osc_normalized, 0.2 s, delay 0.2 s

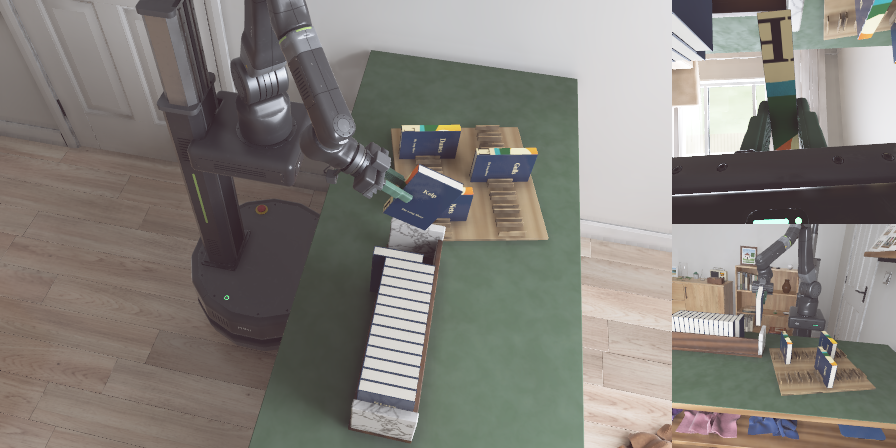R 482 -280 268, 84 3 -55, -6 100 -3, 24. Base. Camera 531 -1148 1281, -14 59 -80, 97 23 0

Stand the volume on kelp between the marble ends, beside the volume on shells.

[-0.175, -0.132, -0.157, 0.026, -0.190, -0.025, 1.00, 0.000, 0.000, 0.000]
